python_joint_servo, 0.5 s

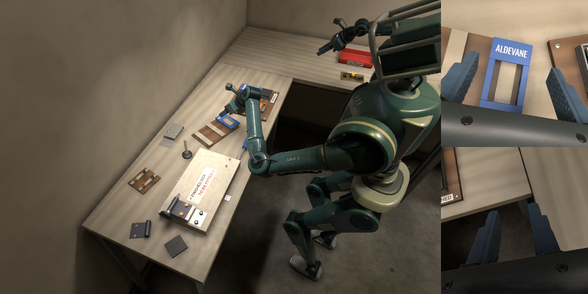R joints 35 114 -38 119 -78 35 6, 433 -443 209, 69 12 -72, 17 -98 1, 31. L joints 55 20 -50 90 -152 81 40, 622 93 82, 63 -9 -77, -14 -99 0, 76. Torso joints 389. Base. Camera 43 881 894, 42 -53 -74, -79 -61 -1
right.servo_j([0.605, 1.989, -0.671, 2.082, -1.358, 0.619, 0.100])
right.gripper.move(0.031)
left.servo_j([0.953, 0.352, -0.876, 1.569, -2.649, 1.417, 0.691])
left.gripper.move(0.076)
torso.move(0.389)
base.move(0.000, 0.000, 0.000)

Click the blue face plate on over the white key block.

left.servo_j([0.881, 0.360, -0.904, 1.527, -2.698, 1.305, 0.703])
